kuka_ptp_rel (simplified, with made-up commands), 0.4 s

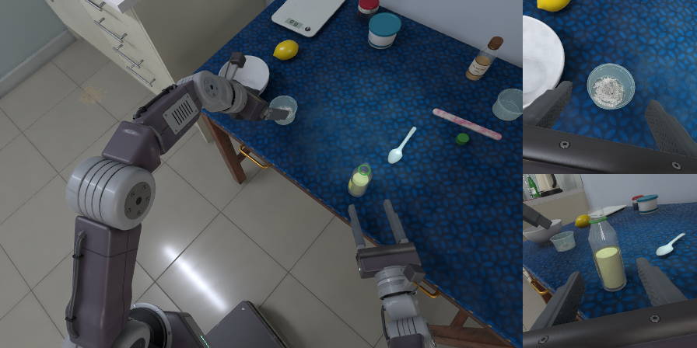R joints -6 57 95 123 63 23, 611 65 66, 56 81 -18, 82 -57 0, 68. L joints 29 43 71 28 34 137, 628 423 100, 61 4 -79, 8 -100 1, 94. Torso joints 479. Camera 347 2 774, 18 38 -91, 75 -65 -12

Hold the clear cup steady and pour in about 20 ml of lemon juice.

R: PTP_REL {A1 -0.30, A2 0.35, A3 -0.71, A4 0.14, A5 -0.34, A6 0.27}
L: PTP_REL {A1 -0.27, A2 0.68, A3 -0.63, A4 -0.95, A5 -0.20, A6 0.82}
